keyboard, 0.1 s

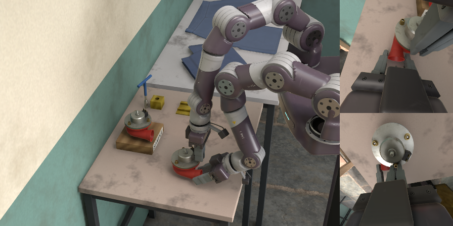R 69 1188 1375, 0 100 0, 34 0 94, 8. L 69 1242 1337, -74 61 28, 36 0 93, 46. Base. Camera 1269, -2 59 81, 100 3 0

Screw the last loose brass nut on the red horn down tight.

R> a1 s1 e13 x8 L> x8
